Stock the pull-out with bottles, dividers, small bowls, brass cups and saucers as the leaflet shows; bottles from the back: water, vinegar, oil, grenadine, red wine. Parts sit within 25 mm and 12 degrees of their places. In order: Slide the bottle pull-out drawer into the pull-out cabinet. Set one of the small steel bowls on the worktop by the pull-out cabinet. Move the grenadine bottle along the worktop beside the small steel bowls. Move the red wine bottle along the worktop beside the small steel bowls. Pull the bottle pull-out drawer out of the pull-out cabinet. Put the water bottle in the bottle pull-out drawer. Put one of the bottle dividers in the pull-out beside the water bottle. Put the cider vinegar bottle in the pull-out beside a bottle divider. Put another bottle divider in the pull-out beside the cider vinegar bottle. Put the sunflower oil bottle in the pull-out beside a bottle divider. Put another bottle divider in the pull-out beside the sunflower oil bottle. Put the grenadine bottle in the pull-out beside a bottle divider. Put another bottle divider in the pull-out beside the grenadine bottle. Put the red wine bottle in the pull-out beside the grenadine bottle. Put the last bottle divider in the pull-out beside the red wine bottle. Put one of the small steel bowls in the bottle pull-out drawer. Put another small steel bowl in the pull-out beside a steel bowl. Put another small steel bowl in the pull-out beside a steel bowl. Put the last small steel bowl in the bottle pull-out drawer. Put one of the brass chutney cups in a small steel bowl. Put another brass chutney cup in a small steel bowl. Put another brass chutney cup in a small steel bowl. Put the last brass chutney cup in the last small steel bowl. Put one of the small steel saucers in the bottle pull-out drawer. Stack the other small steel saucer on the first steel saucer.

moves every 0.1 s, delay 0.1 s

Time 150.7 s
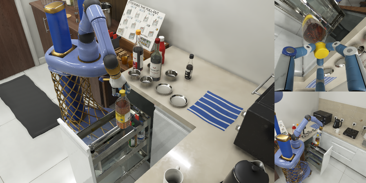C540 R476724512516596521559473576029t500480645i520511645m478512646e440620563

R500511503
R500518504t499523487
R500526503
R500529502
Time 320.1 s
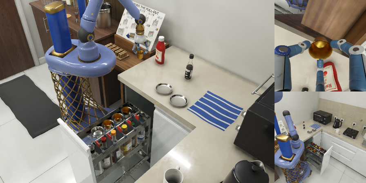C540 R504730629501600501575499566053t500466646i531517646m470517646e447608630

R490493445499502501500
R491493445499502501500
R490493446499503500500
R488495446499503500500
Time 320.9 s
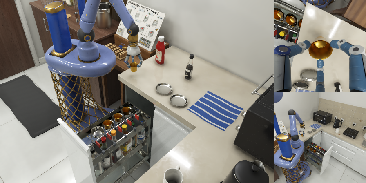C540 R491727583500600501581499558053t500466646i531517646m470517646e445605613

R476509450499506500500
R475514454499505500500
R474519457499504500500
R472525461
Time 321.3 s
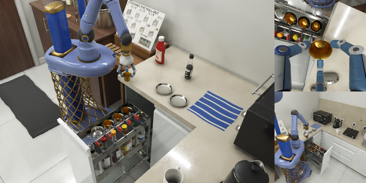C540 R480733562501600501585499552053t500466646i531517646m470517646e450607604

R470530466499502501500e521515470
R470533468e519518465
R471535468499501500500e513519458
R470535468
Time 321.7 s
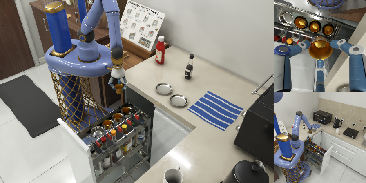C540 R468745550500600501586500551053t500466646i531517646m470517646e457613593

R470534469
R470534469500501500500
R470534469
R470534469499501500500
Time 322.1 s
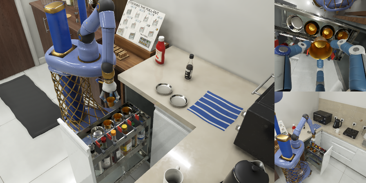C540 R455761536500600501587500550053t500466646i531517646m470517646e457623570

R471533469
R471533469499501499500
R471534470e478532463
R474533472499501500500e482532469
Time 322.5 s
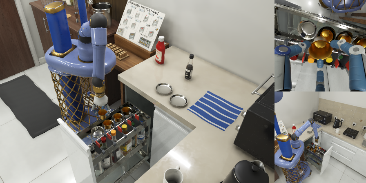C540 R440778521500600501587499549053t500466646i531517646m470517646e446639547

R478530476e483530475
R485524483499501500500
R491517490
R496508496
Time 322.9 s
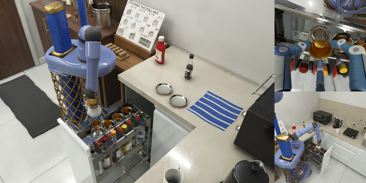C540 R433789513500600501588499548053t500466646i531517646m470517646e441649539

R499502499
hold
hold
R500502500
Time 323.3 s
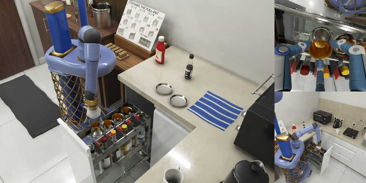C540 R432790513500600500588500548053t500466646i531517646m470517646e440651538

R500506500
R500512500
R501518500
R501521501
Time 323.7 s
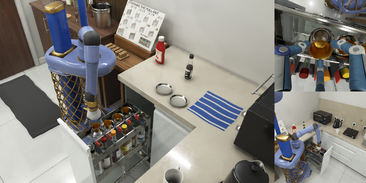C540 R432796513500600500588500548053t500466646i531517646m470517646e439656536

R500521501
R500518500
R500513501
R500507501
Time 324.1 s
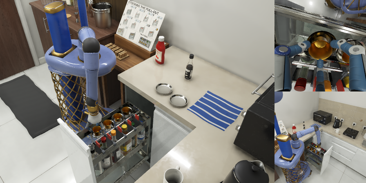C540 R432803513500600501588500548053t500466646i531517646m470517646e438662533

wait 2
Rt500503499i494498499m505497499
Rt500501500i498499500m502499500
Rt500499500i501500500m499500500
Rt500499500i501501500m499501500
Rt500498500i502501500m498501500
Rt500498500i502501500m498501500
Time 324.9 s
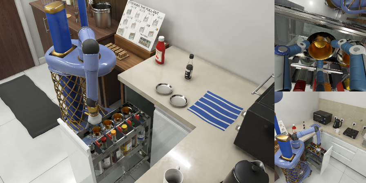C540 R432804513500600500588500548057t500464646i532518646m468518646e437663533

Rt500494500i505503500m495503500
Rt500492500i506504500m494504500
hold
hold
Rm498501500
